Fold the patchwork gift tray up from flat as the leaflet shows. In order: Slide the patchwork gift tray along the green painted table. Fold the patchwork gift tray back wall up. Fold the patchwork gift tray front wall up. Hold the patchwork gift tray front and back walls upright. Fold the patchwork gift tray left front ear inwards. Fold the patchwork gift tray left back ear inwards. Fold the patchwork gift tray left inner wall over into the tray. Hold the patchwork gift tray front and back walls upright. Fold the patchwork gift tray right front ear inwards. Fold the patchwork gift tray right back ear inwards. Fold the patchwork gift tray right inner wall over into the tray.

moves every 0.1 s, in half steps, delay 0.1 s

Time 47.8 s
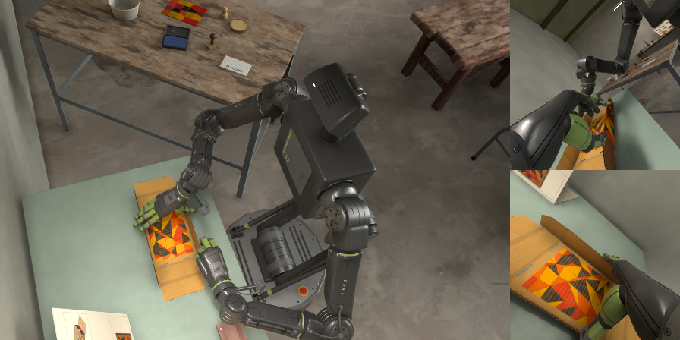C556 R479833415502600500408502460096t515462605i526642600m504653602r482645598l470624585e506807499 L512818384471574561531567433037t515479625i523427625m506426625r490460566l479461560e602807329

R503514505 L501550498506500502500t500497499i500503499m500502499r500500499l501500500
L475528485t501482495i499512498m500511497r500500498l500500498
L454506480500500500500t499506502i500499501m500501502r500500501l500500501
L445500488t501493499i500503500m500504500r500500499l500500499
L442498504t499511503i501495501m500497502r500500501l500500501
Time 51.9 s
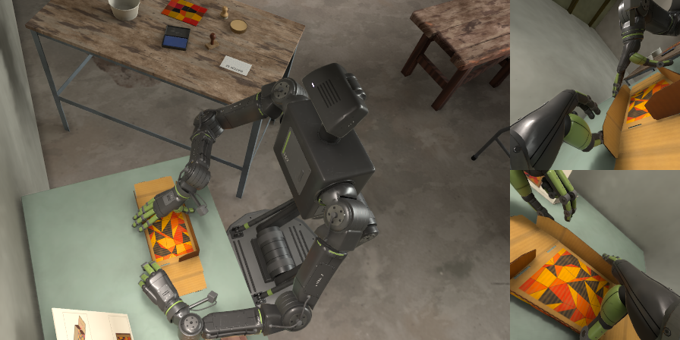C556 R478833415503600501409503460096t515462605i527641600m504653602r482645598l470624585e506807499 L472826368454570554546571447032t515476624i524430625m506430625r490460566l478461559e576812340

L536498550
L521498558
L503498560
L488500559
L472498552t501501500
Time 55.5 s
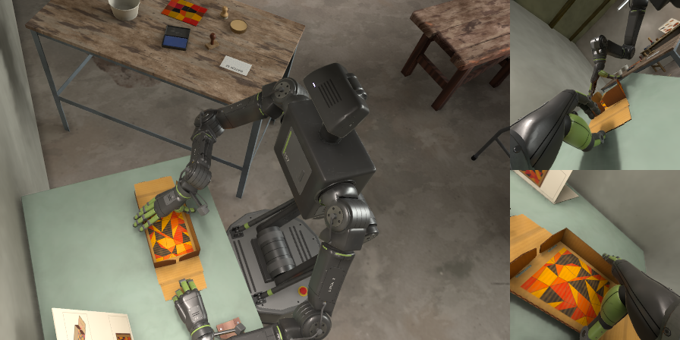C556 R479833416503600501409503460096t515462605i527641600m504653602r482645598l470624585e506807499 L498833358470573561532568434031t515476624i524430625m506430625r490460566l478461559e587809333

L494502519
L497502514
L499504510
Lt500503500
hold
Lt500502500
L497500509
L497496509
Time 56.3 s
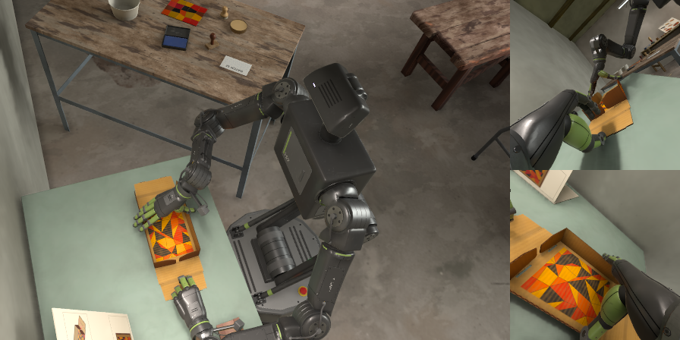C556 R479833416503600501409503460096t515462605i527642600m504653602r482645598l470624585e506807499 L497833360470573561532568434034t515478624i524430625m506430625r490460566l478461559e587809334

L497494509t500501500
L499490508t500499500
L500486506t501497500
L497480508t501495500
L497476509t502493500
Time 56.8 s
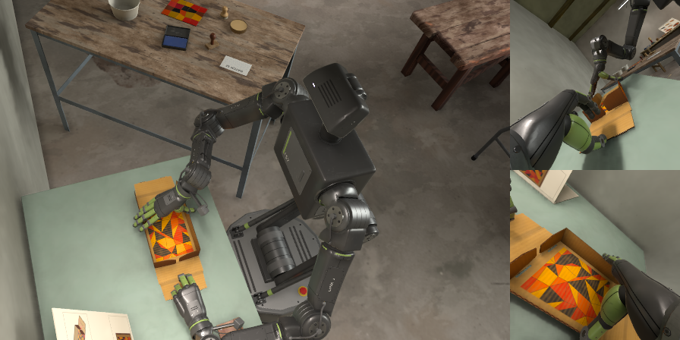C556 R478833416503600501409503460096t515462605i527642600m504653602r482645598l470624585e506807499 L497831361470573561532568434038t514483625i524430625m506430625r490460566l478461559e587809334

L496472513502500501500t502491500e501492492
L494470517504500501500t502490499
R503512503 L493472521504500501500t502489499
L491472527506500502500t502489498
L490474530506500502500t502490499
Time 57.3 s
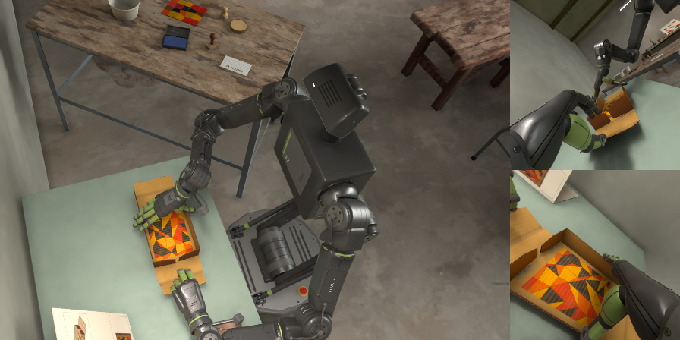C556 R478833416503600501408503460096t514463605i526642600m504653602r482645598l470624585e506807499 L496824363470573562532569435036t514480625i524430625m506430625r490460566l478461559e587808332

L488474534
L488470536
L486466542t501499500
L484466547t501501500
L479470556
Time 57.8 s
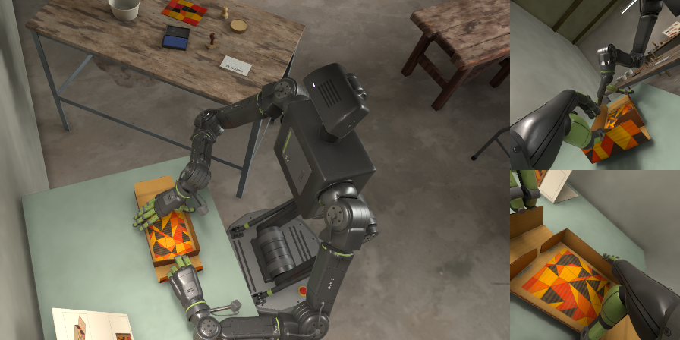C556 R478833416503600501408503460096t514463605i526642600m504653602r482645598l470624585e506807499 L493817372469571563531570436027t516472624i524430625m506430625r490460566l478461559e585808333

R503512503500498500500 L476476564t500502500
L475486568t500502500e476506515
L475494568501500503500t500502500e475508517
L477502562t500502500
L481512555t500502500
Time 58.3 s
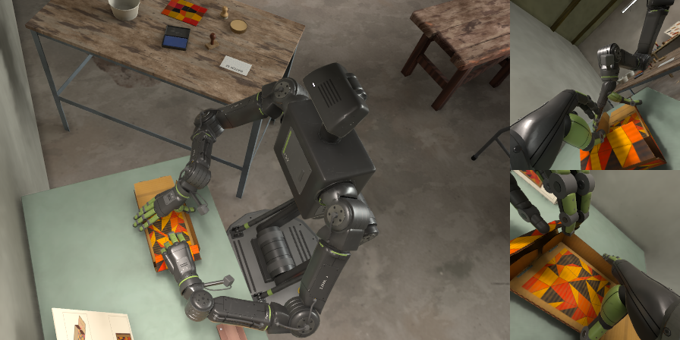C556 R478833416503600500409503459096t514462605i526642600m504653602r482645598l470624585e506807499 L487812388469571564531571436030t516475624i524430625m506430625r490460566l478461559e579809336

L487520538t499502500
L493526521t499502500
L497518509
Lt499503500
L502500501
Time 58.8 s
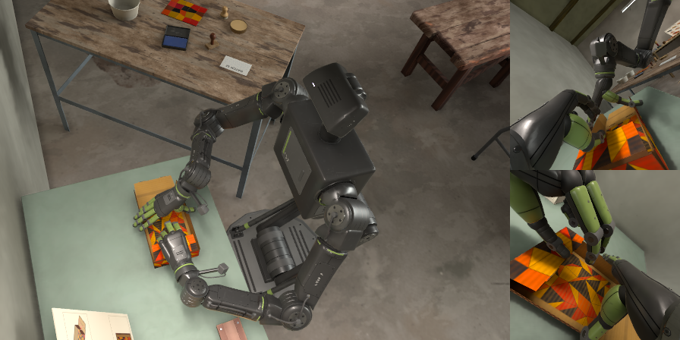C556 R478833416503600500409503459096t515462605i526642600m504653602r482645598l470624585e506807499 L483817397469570564531571437030t516475624i524430625m506430625r490460566l478461559e575813341

Lt499503501
Lt499503501
Lt499503501
hold
Lt500503500
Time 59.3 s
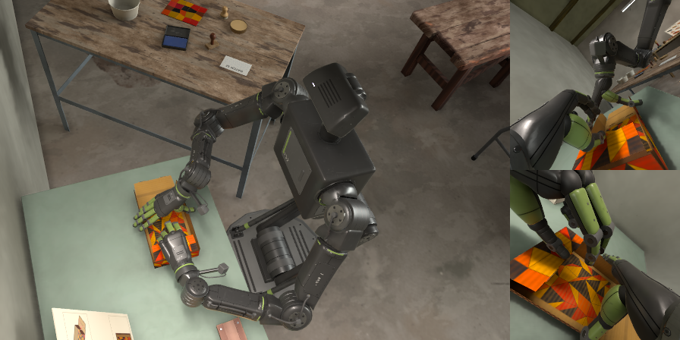C556 R478833416503600500409503459096t515462605i526642600m504653602r482645598l470624585e506807499 L483817397469570564531571437032t515476624i524430625m506430625r490460566l478461559e576813341

hold
Ri501504495 L501496498
R501512503i500501498l500500499 L505476485
R497512503502502501500i500501500m500501499r500501499l500501499 L513452467
Ri500500499m500502497r500502497l499503497 L522448440
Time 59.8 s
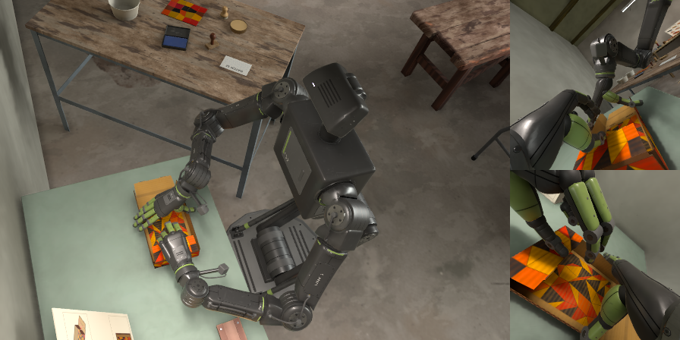C556 R478833416503600501409503459096t515462605i526644597m504653602r482645598l470623585e506807499 L484815395469570564531571437033t515478624i524430625m506430625r490460566l478461559e576812340

Ri500502497m500504494r500504495 L531462420
Ri497503495m500500495r502502494l499502498 L535486408t500500501e535476465
Rt500501501i496494504m500492501r504492504l500501499 L538510407t500498500
Ri496489509m500486506r504491505 L535538415
R501510504t500502501i497487511m500485508r503489508 L531562428
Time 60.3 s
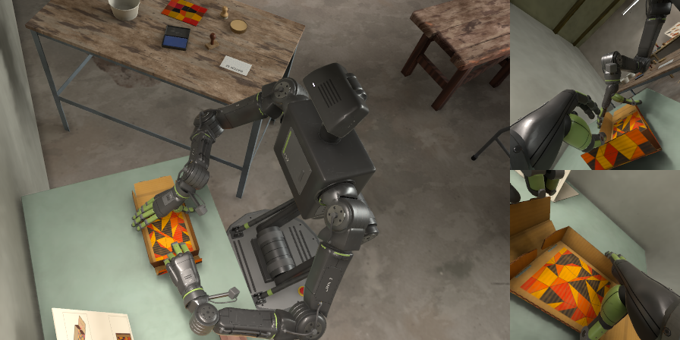C556 R478833416504600502409505460096t515462605i524645594m504653598r484646595l469625583e506807499 L492809374468570564530571437034t515479625i524430625m506430625r490460566l478461559e584806332

R501514504i498486511m500489506r502492505 L521574456
R503518505i498486510m500489505r501493504 L510570489
R503520505t500502502i498489508 L495548526
Rt501502502i499490507m500495501r500498501 L485522552
L478502564e485510512
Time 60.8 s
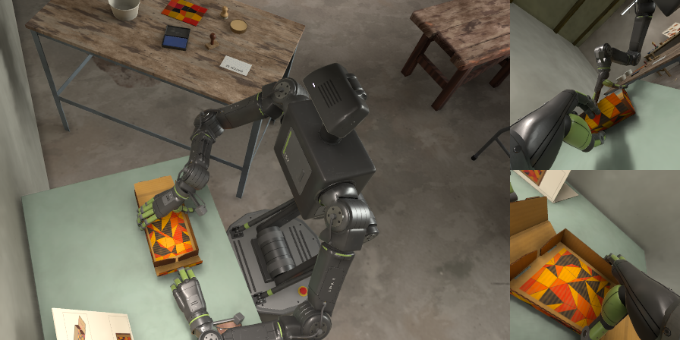C556 R477833415504600501409504460096t514463605i521631605m504633608r488632604l469625583e506807499 L496825365468570564530571437032t515477624i524430625m506430625r490460566l478461559e587810334

Rt501502502m500499500 L476492566
Ri499491506 L478490558
L483492549498500499500
Rt501502502i499491507 L488496536491500495500
L491498527484500492500
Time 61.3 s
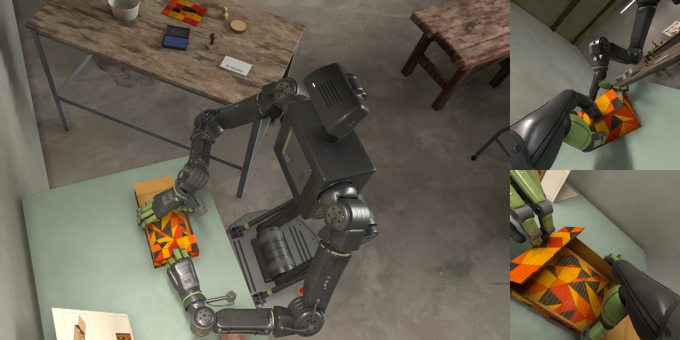C556 R477833415504600501409504460096t515463606i521630606m504631608r488631604l469625583e506807499 L490825380469571564531571436032t515477624i524430625m506430625r490460566l478461559e583812338

Ri499490507 L491500520475500487500
L490502518469500485500m501499500
L489504515467500485500m501498500
L494506511467500485500
L498504506478500490500m500499501
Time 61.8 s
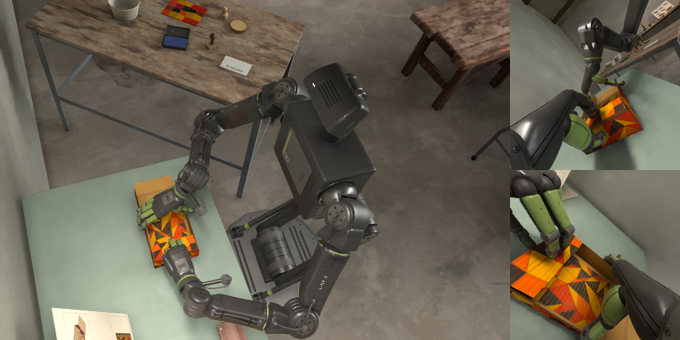C556 R477833415503600501409503460096t515463606i521630607m504631608r488631604l469625583e506807499 L488826385478586546537551422032t515477624i524430625m507430625r490460566l478461559e577807334

L499502502491500497500
Ri498489507
hold
hold
L501506504491500495500t500495500i500504500
